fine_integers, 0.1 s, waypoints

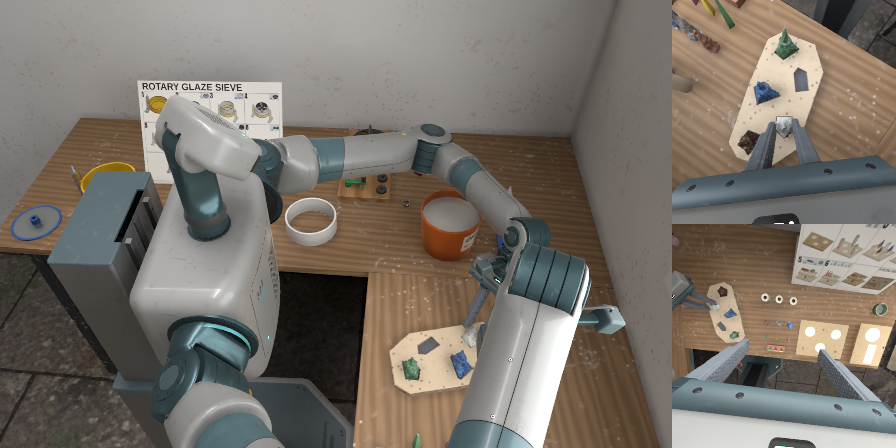R 484 -246 398, 0 0 -100, -8 -100 0, 128. L 548 92 55, -26 -22 -94, -65 76 0, 30. Base. Camera 313 -583 1096, -6 69 -72, 100 6 -3
48388,-24552,39820,31356,-1326,-44,12800,54792,9203,5535,9715,-26375,1686,2982,0,0,0

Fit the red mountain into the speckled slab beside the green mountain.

48374,-24545,39853,31344,-1323,-32,12800,54812,9207,7523,9734,-26288,1692,2982,-13,2,4
